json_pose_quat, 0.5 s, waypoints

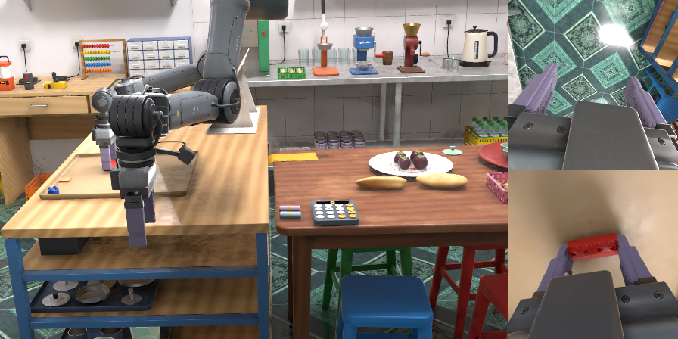R 488 -218 876, 1 -1 -100, -5 -100 1, 63. L 203 737 1051, 0 0 -100, 0 -100 0, 94. Base. Camera -27 1858 1527, 2 -95 -31, -100 -1 -3
{"right": {"position": [0.488, -0.218, 0.876], "rotation": [0.003, 1.000, -0.025, 0.003], "gripper": 0.063}, "left": {"position": [0.203, 0.737, 1.051], "rotation": [0.000, -1.000, 0.000, 0.000], "gripper": 0.094}, "base": [0.000, 0.000, 0.000]}

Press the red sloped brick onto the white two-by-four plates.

{"right": {"position": [0.488, -0.250, 0.937], "rotation": [0.001, 0.998, 0.061, 0.001], "gripper": 0.053}}
